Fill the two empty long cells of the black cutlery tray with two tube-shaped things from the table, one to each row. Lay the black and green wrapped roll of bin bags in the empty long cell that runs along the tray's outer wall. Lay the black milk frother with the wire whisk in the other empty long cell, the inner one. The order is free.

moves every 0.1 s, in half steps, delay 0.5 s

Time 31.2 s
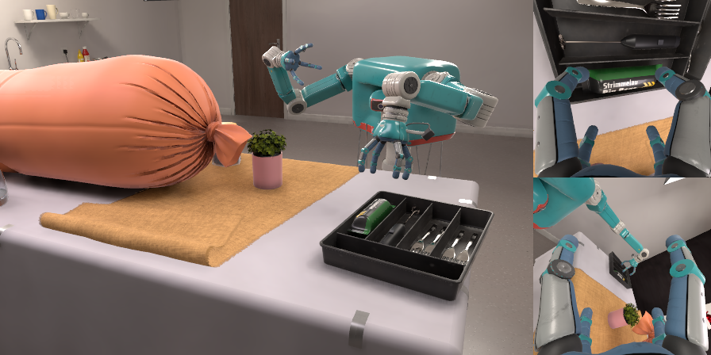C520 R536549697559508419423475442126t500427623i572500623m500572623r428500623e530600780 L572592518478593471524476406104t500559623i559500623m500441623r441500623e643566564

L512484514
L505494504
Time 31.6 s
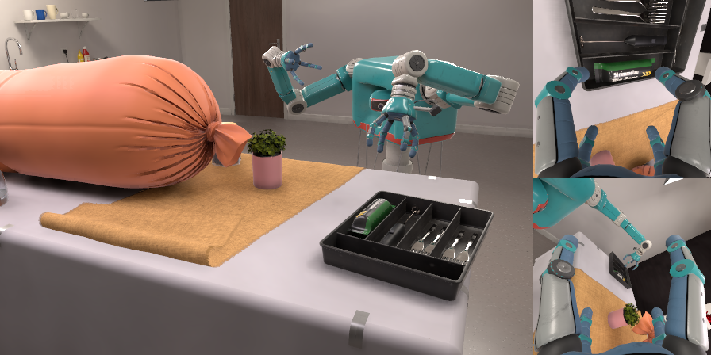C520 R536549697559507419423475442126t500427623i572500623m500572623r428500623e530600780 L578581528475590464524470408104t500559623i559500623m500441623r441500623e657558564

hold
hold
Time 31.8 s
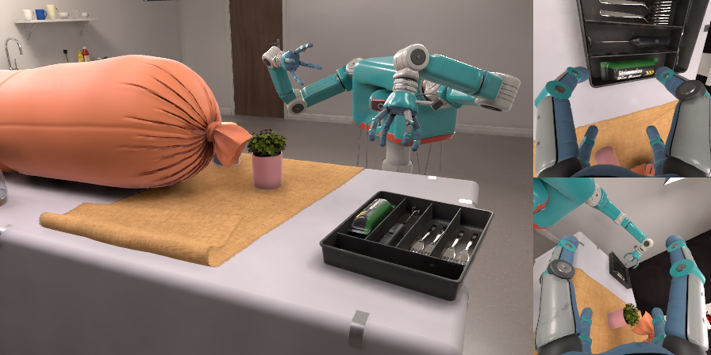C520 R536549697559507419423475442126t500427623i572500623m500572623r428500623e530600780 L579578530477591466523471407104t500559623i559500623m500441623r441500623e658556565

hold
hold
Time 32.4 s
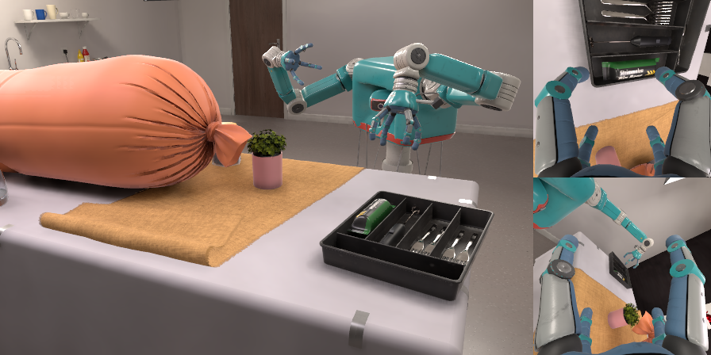C520 R536549697559508419423475442126t500427623i572500623m500572623r428500623e530600780 L580578531477591466523472407104t500559623i559500623m500441623r441500623e658556565

hold
hold
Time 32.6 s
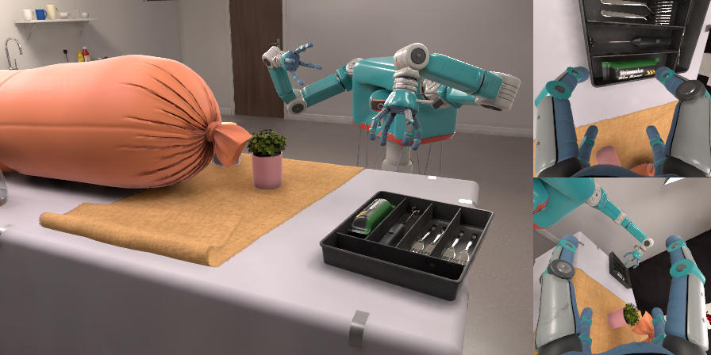C520 R536549697559508419423475442126t500427623i572500623m500572623r428500623e530600780 L580578531477591466523472407104t500559623i559500623m500441623r441500623e658556565

done
